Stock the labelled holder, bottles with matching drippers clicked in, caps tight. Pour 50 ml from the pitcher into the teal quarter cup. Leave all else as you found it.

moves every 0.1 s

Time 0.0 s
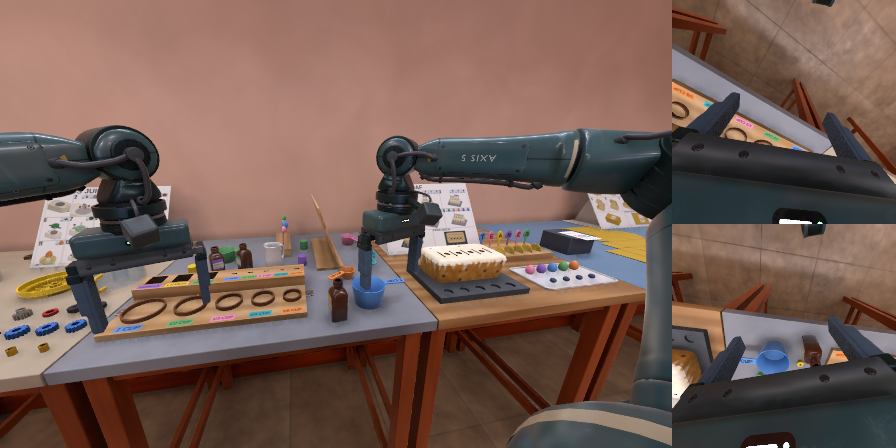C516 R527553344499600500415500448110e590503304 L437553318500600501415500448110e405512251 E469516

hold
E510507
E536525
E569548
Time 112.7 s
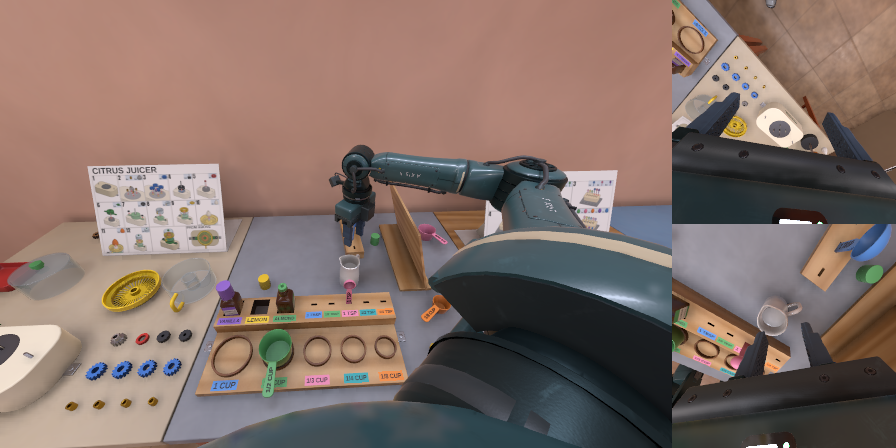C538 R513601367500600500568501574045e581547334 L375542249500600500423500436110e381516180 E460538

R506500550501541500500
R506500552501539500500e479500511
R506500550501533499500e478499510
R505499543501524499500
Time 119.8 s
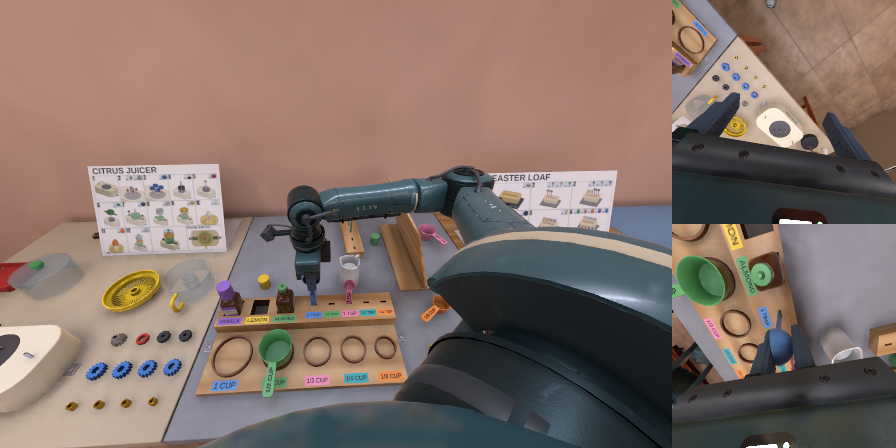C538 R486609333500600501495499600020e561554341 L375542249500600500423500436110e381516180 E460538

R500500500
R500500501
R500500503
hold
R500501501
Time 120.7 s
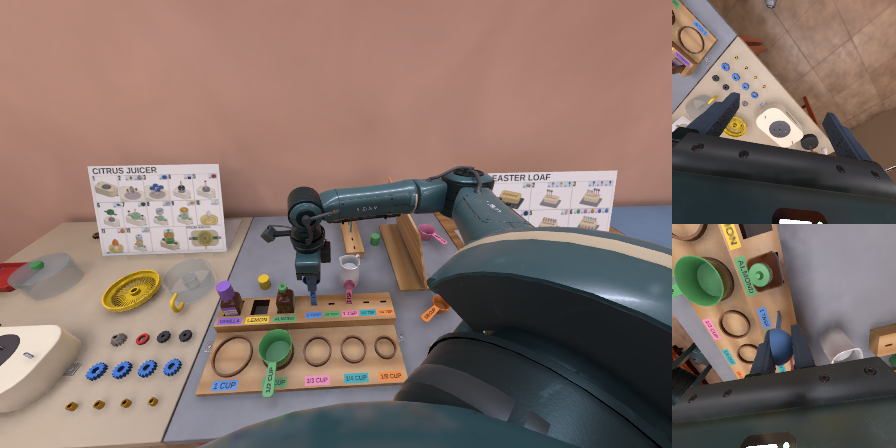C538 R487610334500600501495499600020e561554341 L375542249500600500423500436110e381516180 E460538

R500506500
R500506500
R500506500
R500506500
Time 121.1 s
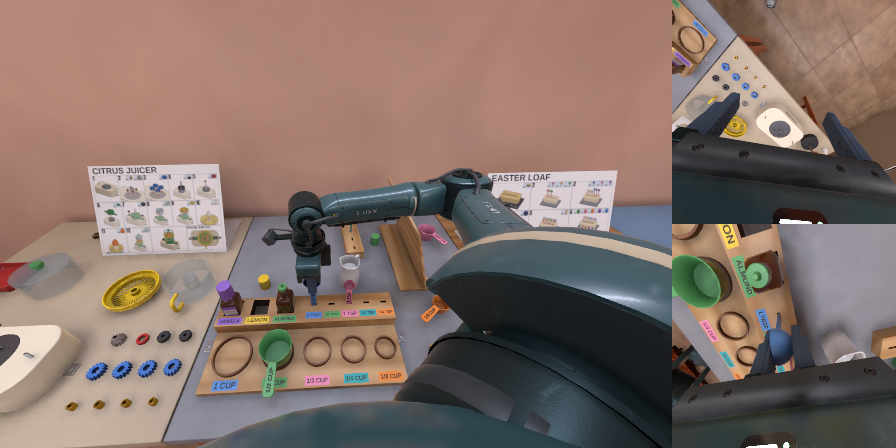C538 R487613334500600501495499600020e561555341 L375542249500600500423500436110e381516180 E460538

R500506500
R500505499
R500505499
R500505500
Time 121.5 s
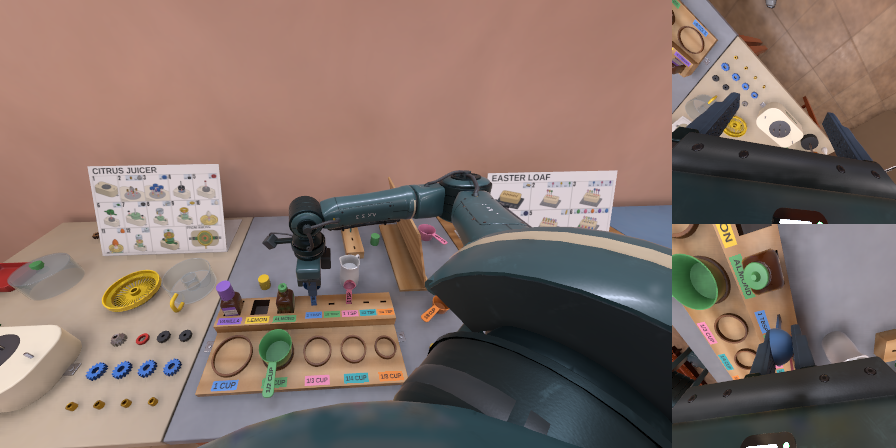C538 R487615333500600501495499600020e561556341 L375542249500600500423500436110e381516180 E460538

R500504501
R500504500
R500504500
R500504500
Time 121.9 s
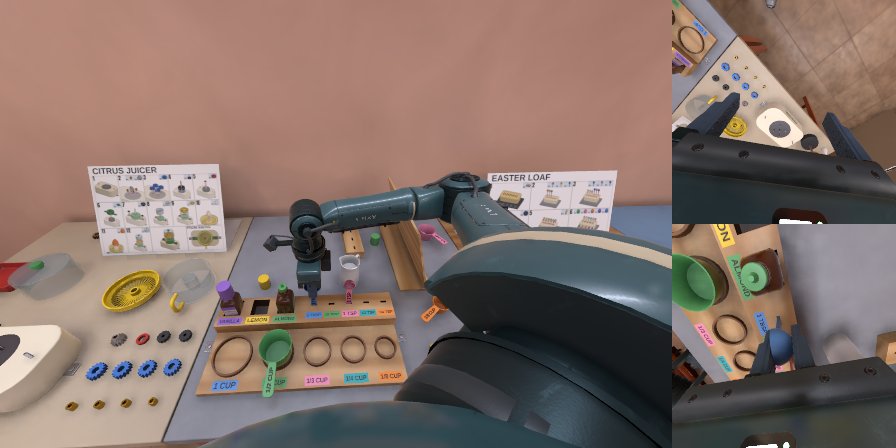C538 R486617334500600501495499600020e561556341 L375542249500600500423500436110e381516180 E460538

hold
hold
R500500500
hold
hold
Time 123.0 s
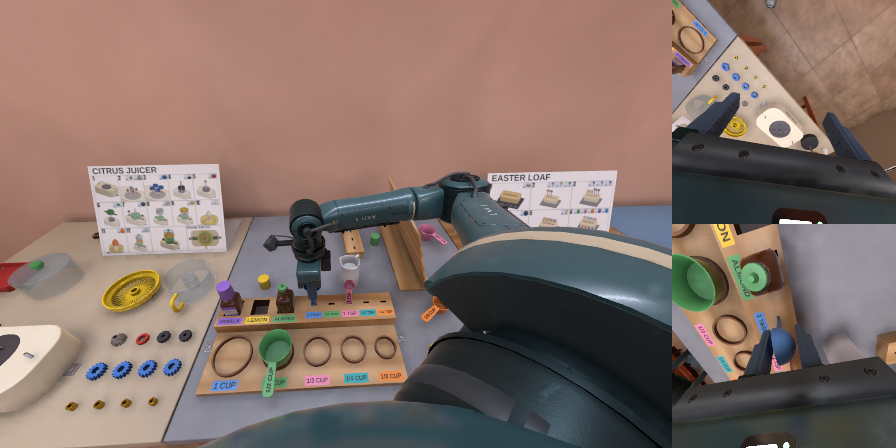C538 R486617334500600501495499600032e561556341 L375542249500600500423500436110e381516180 E460538

hold
R500497500
R500490500
R500479500
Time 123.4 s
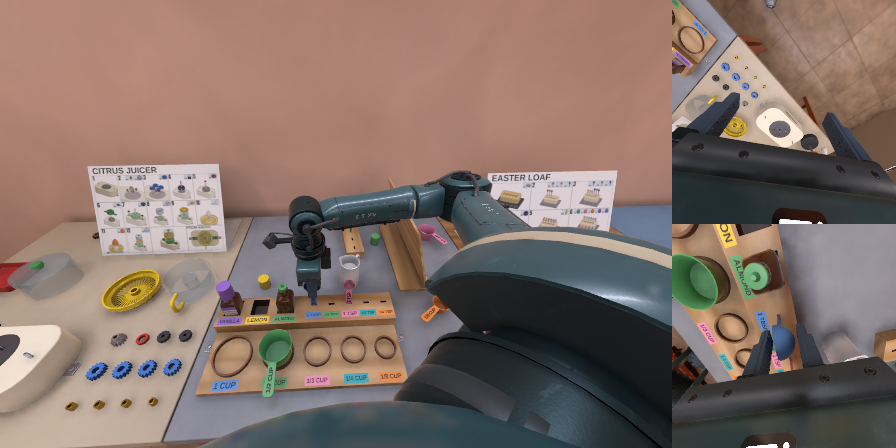C538 R486614334500600501495499600032e561556341 L375542249500600500423500436110e381516180 E460538

R500467500
R505465513500505500504
R513472535500514500500
R520483553499525499500
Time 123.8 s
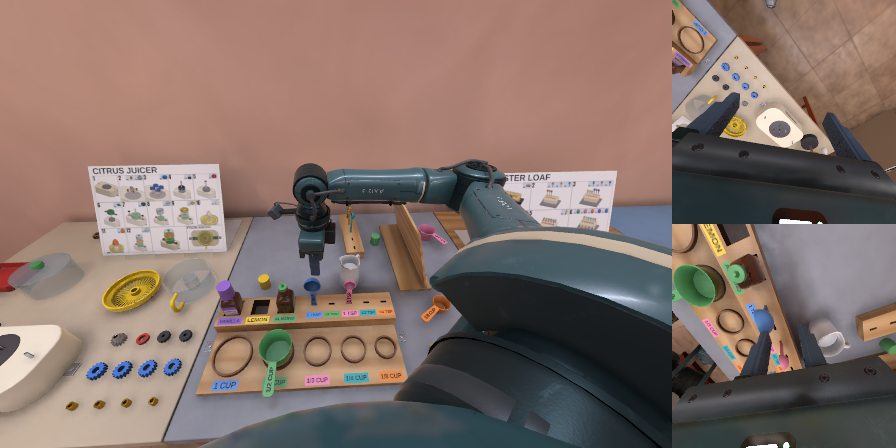C538 R490601343500600501509499600036e565551341 L375542249500600500423500436110e381516180 E460538

R523493561499533499500
R524500562500539500500
R523504561501543500500
R523505561501544499500
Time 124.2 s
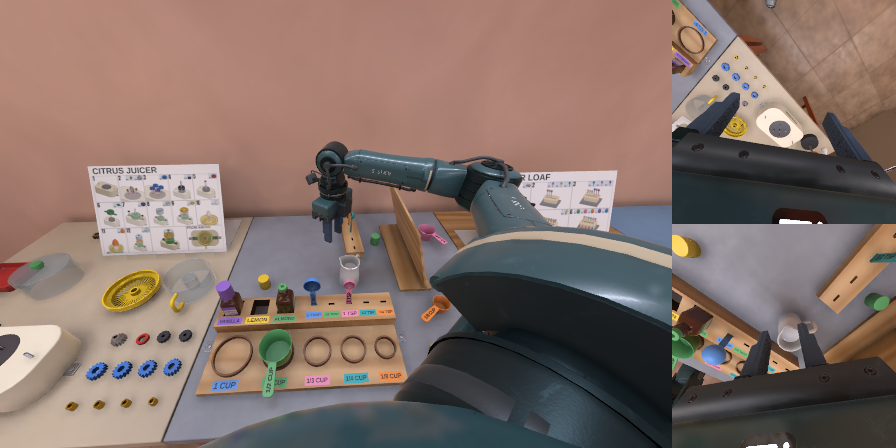C538 R500600369500600499563500578036e569549340 L375542249500600500423500436110e381516180 E460538

R523506562500544499500
R523507561501542500500
R522508560501539500500e481498507
R520508554501531499500
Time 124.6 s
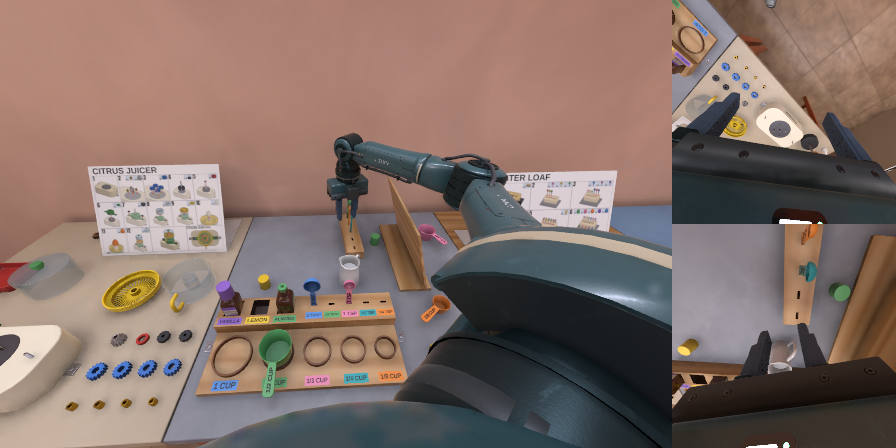C538 R510603395499600498596501529036e564550341 L375542249500600500423500436110e381516180 E460538

R516508546501522499500
R512507534501514499500
R508505523501508500500
R504503514
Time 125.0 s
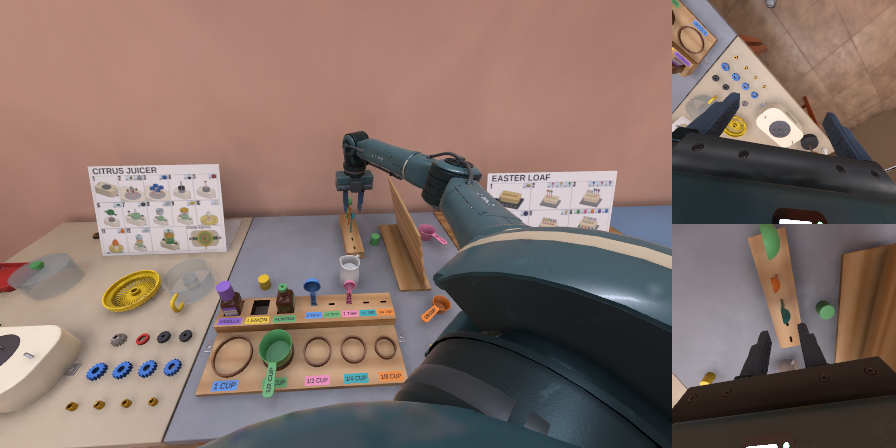C538 R515605407499600499599501511036e555550343 L375543249500600500423500436110e381516180 E460538

R502502506
R500501501501500499500
hold
R500500500
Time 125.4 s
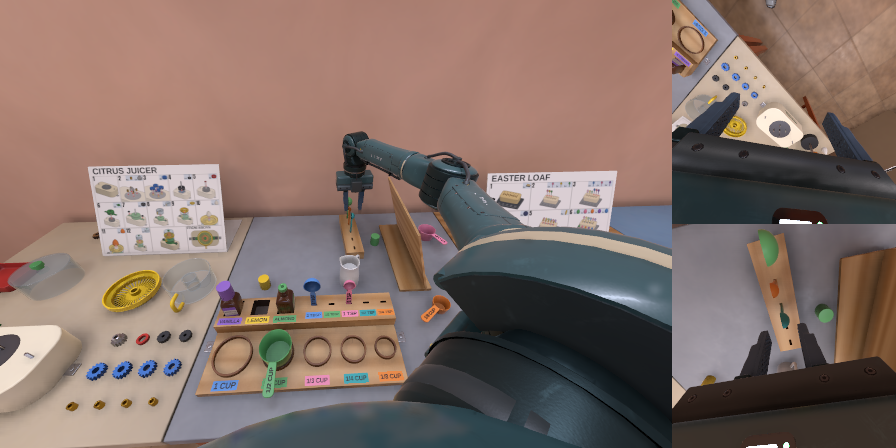C538 R515606408500600499599500511036e553550344 L375543249500600500423500436110e381516180 E460538

R500504501
R500510503501500500500
R500518503
R500525502
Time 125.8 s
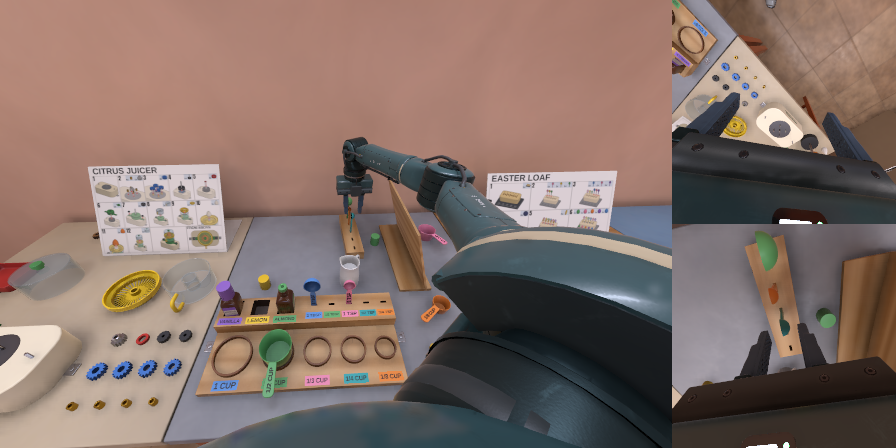C538 R515611409500600500599500511036e552551344 L375543249500600500423500436110e381516180 E460538

R500525500
R500518500
R500510500
R500504500
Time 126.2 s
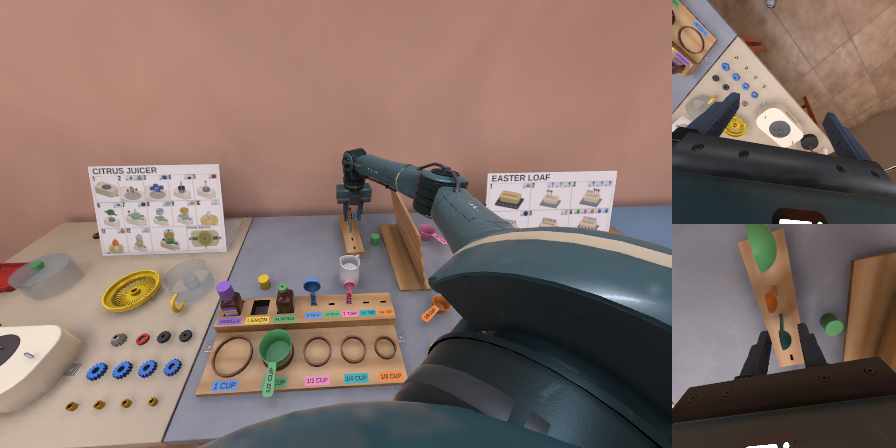C538 R515618409500600500599500511036e551555343 L375543249500600500423500436110e381516180 E460538

hold
hold
R500500500500500500464
hold
hold
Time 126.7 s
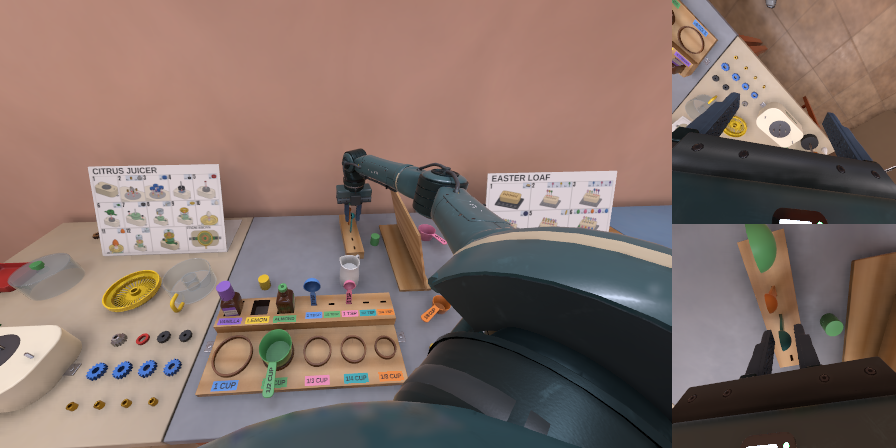C538 R515618409500600500599500511023e551555343 L375543249500600500423500436110e381516180 E460538

hold
hold
hold
R500497500
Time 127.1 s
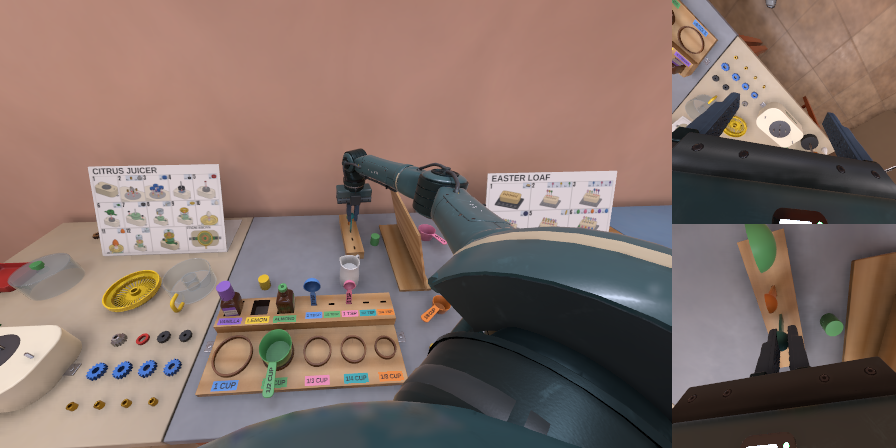C538 R515618409500600500599500511012e551555343 L375543249500600500423500436110e381516180 E460538

R500492500
R500484500
R500476500
R500467493500496500500
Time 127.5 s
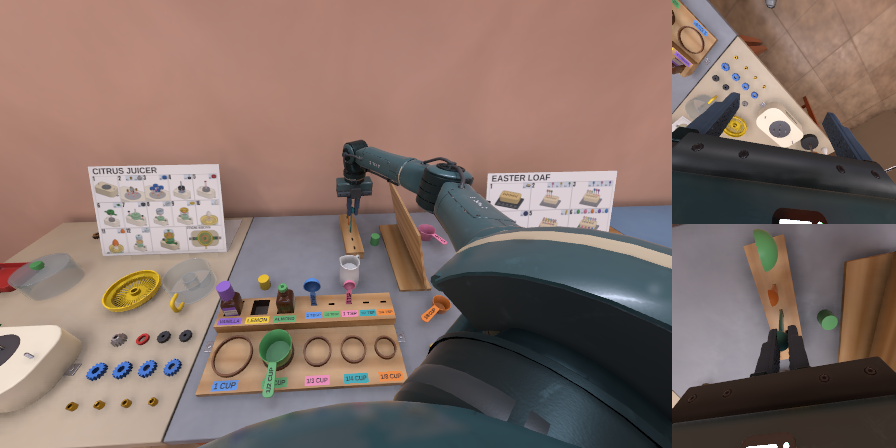C538 R515610409500600500599500511012e552552343 L375543249500600500423500436110e381516180 E460538

R500458480500489500500
R502457466500481500500
R504463453499474500500
R504473445499469500500
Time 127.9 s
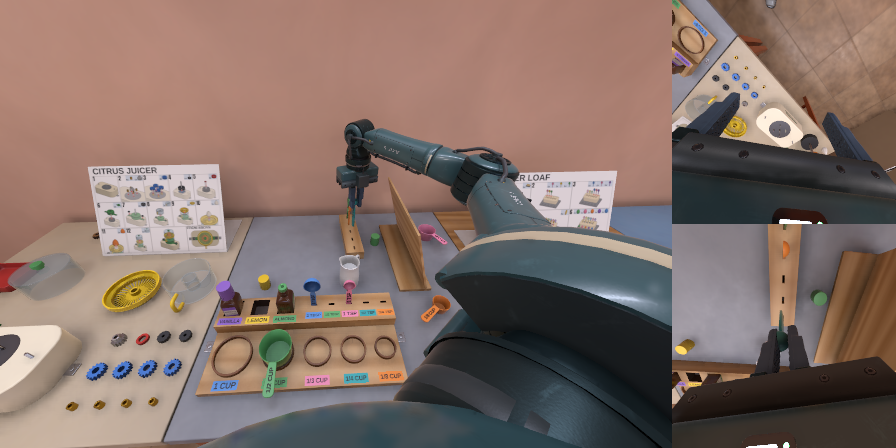C538 R516594393500600502591499541012e567547341 L375543249500600500423500436110e381516180 E460538

R503481441498466500500
R504489439498463500500
R504496439498462500500
R504502439499462500500
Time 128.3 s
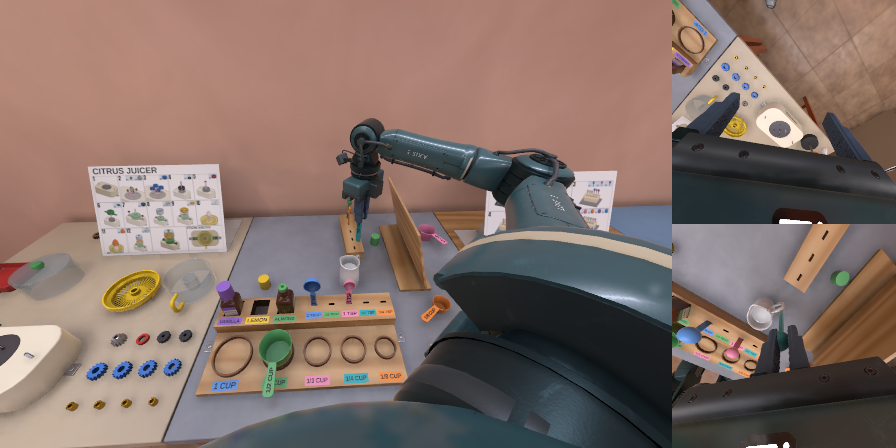C538 R518590368500600501557499582012e582544333 L375543249500600500423500436110e381516180 E460538

R504508438499462500500
R504514439498464500500
R504521443498468499500
R503525451499474500500
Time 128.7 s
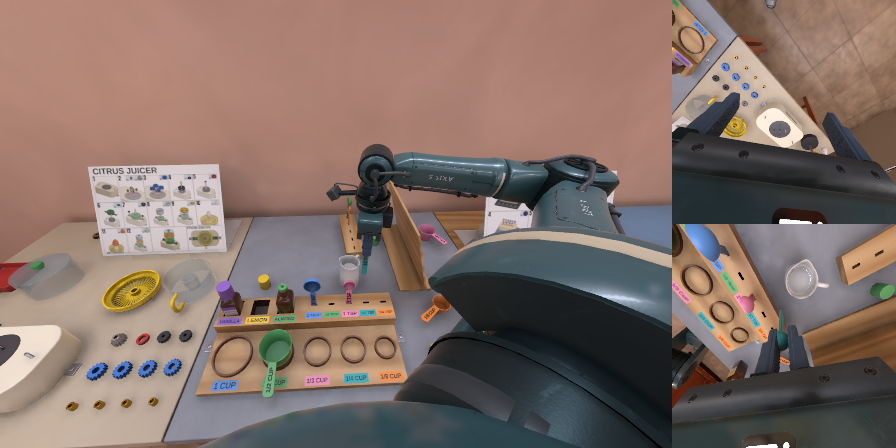C538 R519597344501600501512499599012e592543327 L375543249500600500423500436110e381516180 E460538

R502527463499481500500
R502525476499488500500
R501520487499494500500
R500513495499497501500
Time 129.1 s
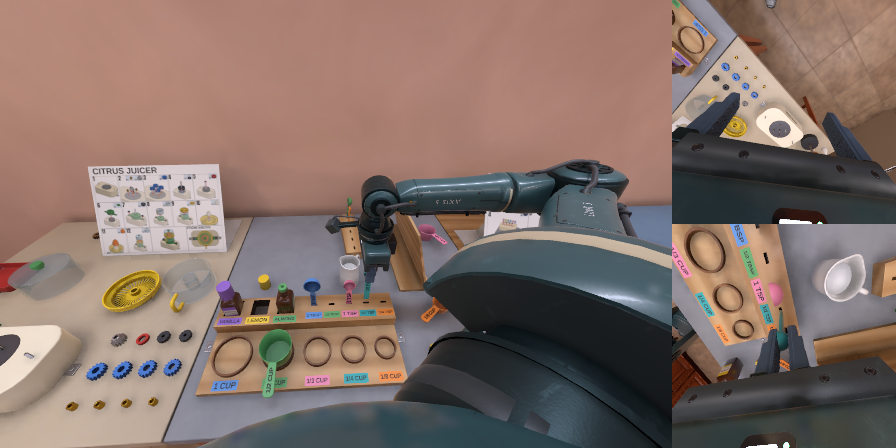C538 R520606335501600500496500600012e594544325 L375543249500600500423500436110e381516180 E460538

R500506499
hold
R500500500
hold
R500501500
R500503499501499499500
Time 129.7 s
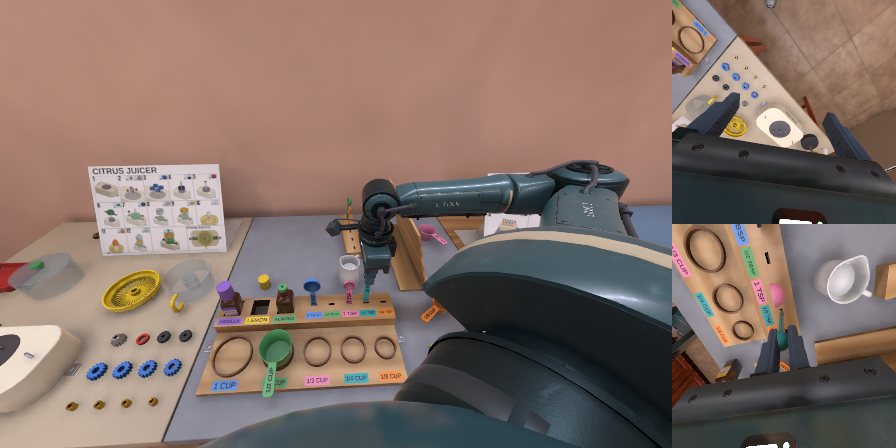C538 R520607334500600500495500600012e594544324 L375543249500600500423500436110e381516180 E460538

R500505499
R500505499501500500500
R500504500
R500503500
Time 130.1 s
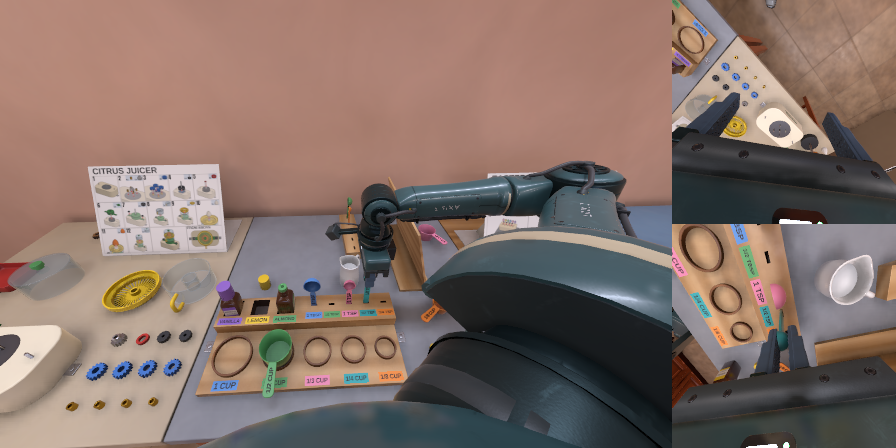C538 R520609334500600501495499600012e594544325 L375543249500600500423500436110e381516180 E460538

R500503500
R500504500
R500506500
R500506500
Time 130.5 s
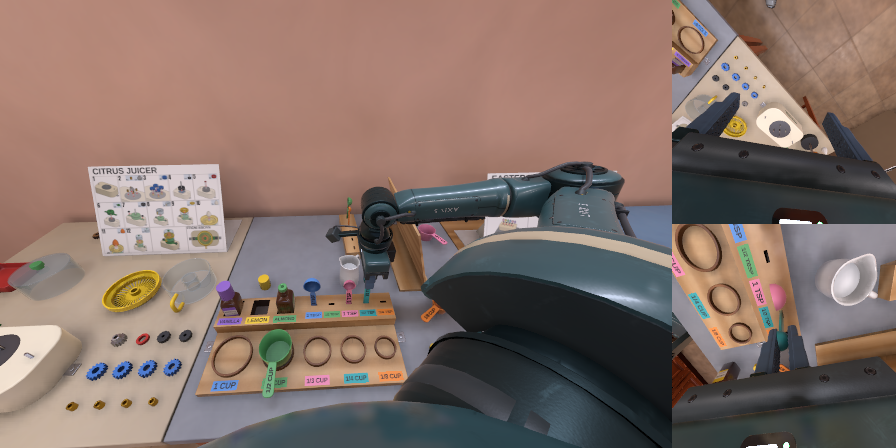C538 R520611334500600501495499600012e594545325 L375543249500600500423500436110e381516180 E460538

R500506500
R500506500
R500506500
R500505500
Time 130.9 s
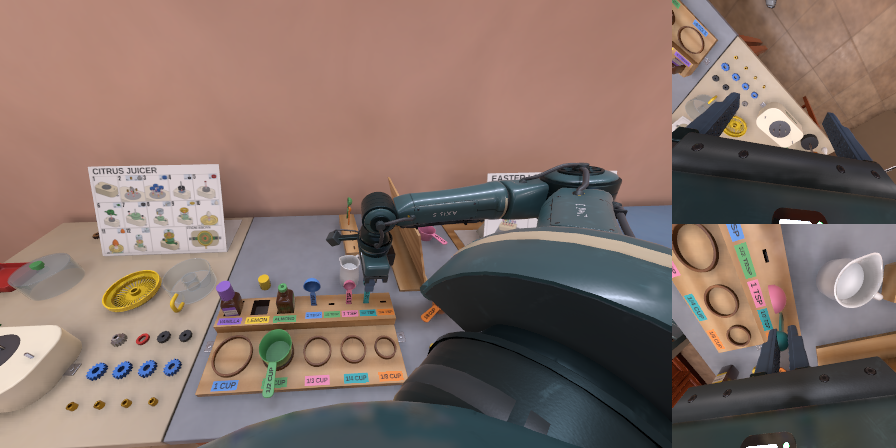C538 R520614334500600501495499600012e594545325 L375543249500600500423500436110e381516180 E460538

R500505500
R500506500
R500506500
R500504500
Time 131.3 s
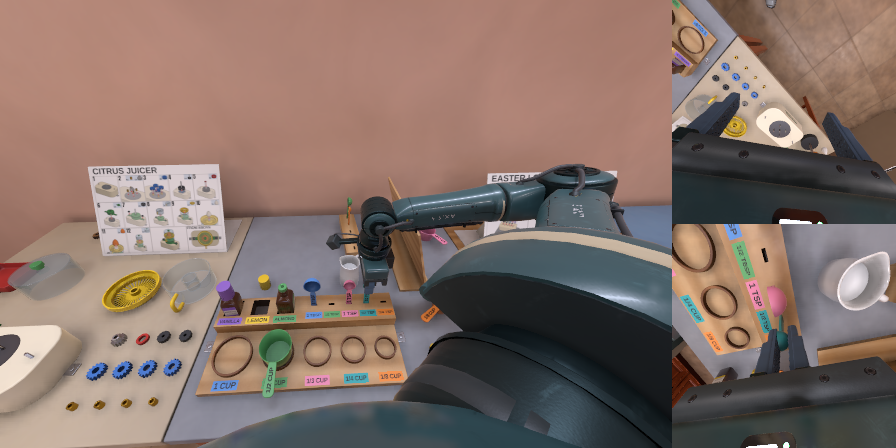C538 R520616334500600501495499600012e593546325 L375543249500600500423500436110e381516180 E460538

R500503500
R500504500
R500505500
R500500500
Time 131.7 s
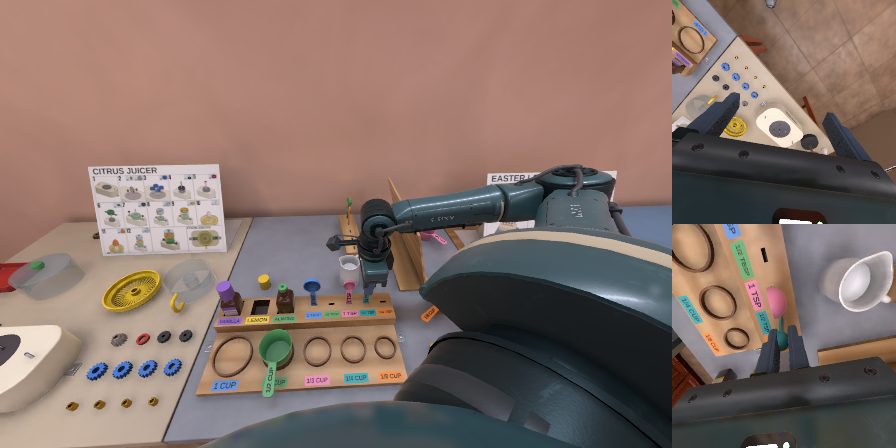C538 R520617334500600501495499600012e593546326 L375543249500600500423500436110e381516180 E460538

hold
hold
hold
hold
hold
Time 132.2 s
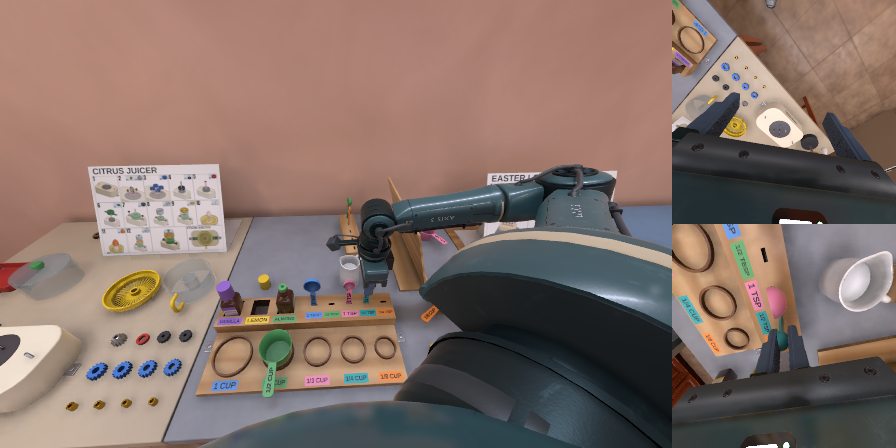C538 R520617334500600501495499600012e593546325 L375543249500600500423500436110e381516180 E460538

R500500500500500500511
hold
hold
hold
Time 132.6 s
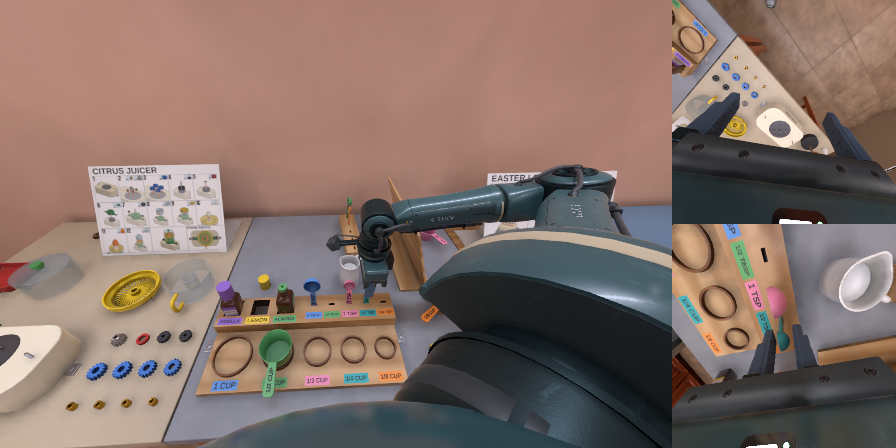C538 R520617334500600501495499600023e593546325 L375543249500600500423500436110e381516180 E460538

R500499500
R500495500
R500490500
R500483500
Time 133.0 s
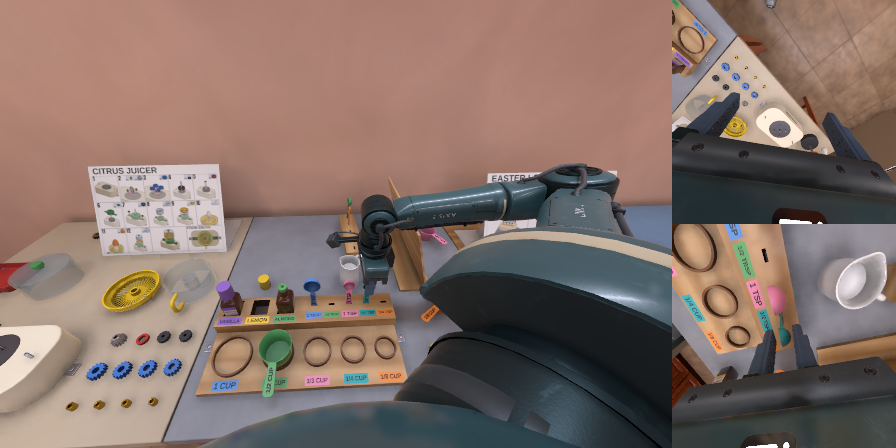C538 R520614334500600501495499600023e594546325 L375543249500600500423500436110e381516180 E460538

R499477505500500500523
R497474524500500499500
R497476544500500498500
R497483559500500497500
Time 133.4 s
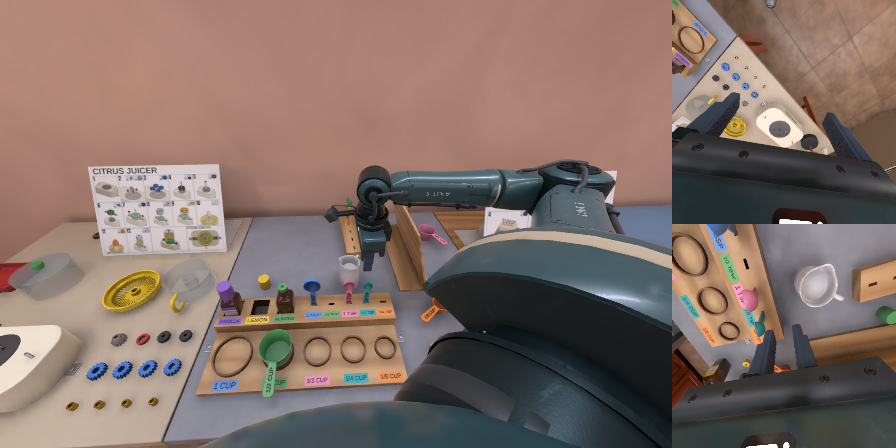C538 R519603347502600501495499600023e592545327 L375543249500600500423500436110e381516180 E460538

R499491566500500496500
R503499568500500496500
R507504568500500496500
R512511567501500496500
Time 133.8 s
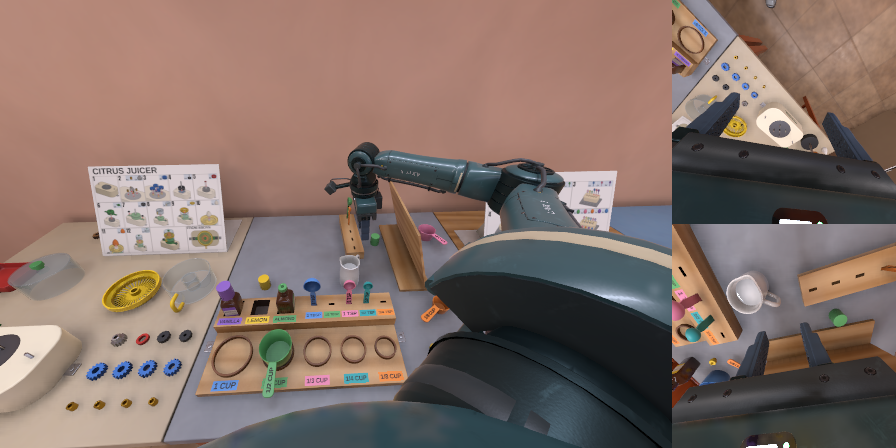C538 R521603375507600500495501600046e582548334 L375543249500600500423500436110e381516180 E460538

R516518564501500496500
R522528556501500496500e476506511
R525535546501500496500
R524536533502500497500
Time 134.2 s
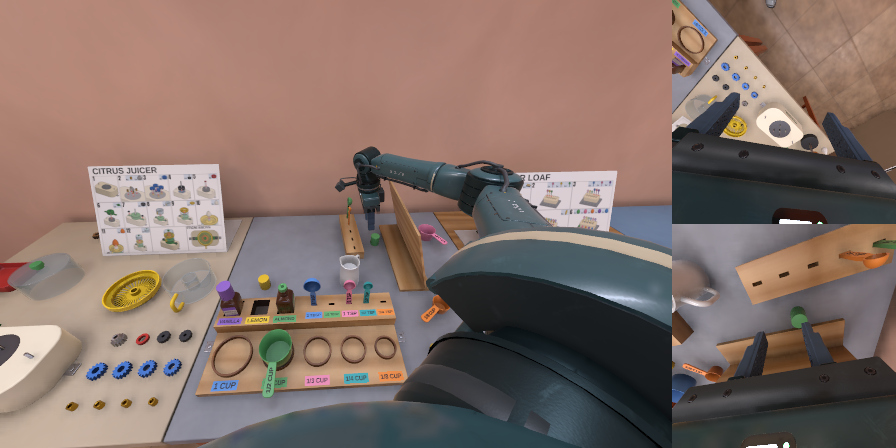C538 R530614397512599499495501600046e571551339 L375543249500600500423500436110e381516180 E460538

R520533520
R515525512
R510517506501500499500
R505508503
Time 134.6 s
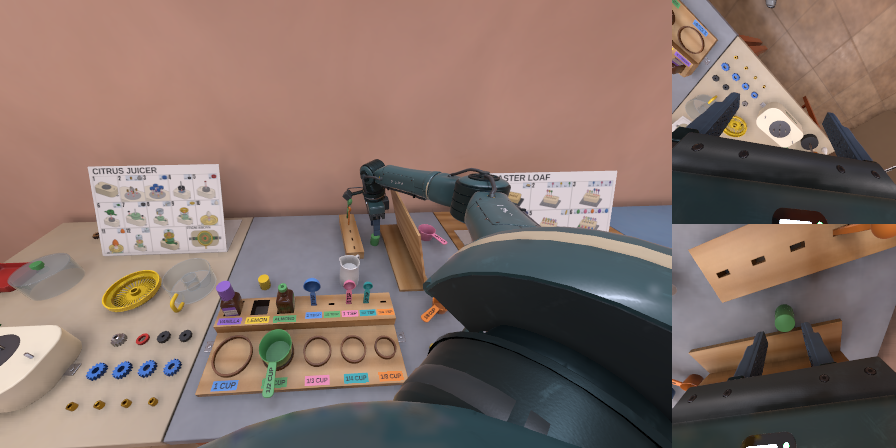C538 R535624402514599500495500600046e568555339 L375542249500600500423500436110e381516180 E460538

hold
hold
R500501500
R501507500
R501515500500499499500
